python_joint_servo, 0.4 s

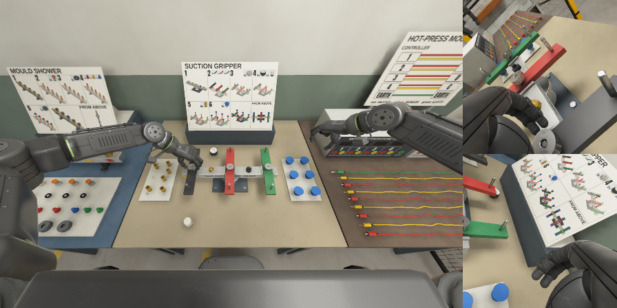R joints 75 77 -81 103 97 -50 -18, 509 -328 221, 0 0 -100, 77 64 0, 40, tips 13 13 105, 20 65 106, 5 65 105, -9 34 55, -18 33 50. L joints 81 52 -105 96 117 -47 -64, 473 161 120, -1 0 -100, 2 100 0, 36, tips 13 -14 105, 20 -63 105, 5 -64 106, -9 -34 52, -18 -33 47. Torso joints 805. Base. Head 0 52. Camera 129 -1 648, 61 0 -79, 0 -100 0
right.servo_j([1.308, 1.337, -1.407, 1.795, 1.686, -0.872, -0.319])
right.gripper.move(0.040)
right.move_thumb(0.013, 0.013, 0.105)
right.move_index(0.020, 0.065, 0.106)
right.move_middle(0.005, 0.065, 0.105)
right.move_ring(-0.009, 0.034, 0.055)
right.move_little(-0.018, 0.033, 0.050)
left.servo_j([1.415, 0.904, -1.825, 1.676, 2.045, -0.824, -1.122])
left.gripper.move(0.036)
left.move_thumb(0.013, -0.014, 0.105)
left.move_index(0.020, -0.063, 0.105)
left.move_middle(0.005, -0.064, 0.106)
left.move_ring(-0.009, -0.034, 0.052)
left.move_little(-0.018, -0.033, 0.047)
torso.move(0.805)
base.move(0.000, 0.000, 0.000)
head.move(-0.002, 0.909)

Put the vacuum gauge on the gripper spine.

right.move_index(0.020, 0.066, 0.105)
right.move_little(-0.017, 0.033, 0.050)
left.servo_j([1.478, 0.916, -1.806, 1.706, 2.038, -0.855, -1.026])
left.gripper.move(0.053)
left.move_thumb(0.012, -0.006, 0.105)
left.move_index(0.020, -0.072, 0.105)
left.move_middle(0.005, -0.072, 0.106)
left.move_ring(-0.009, -0.034, 0.055)
left.move_little(-0.018, -0.033, 0.048)
head.move(0.001, 0.907)
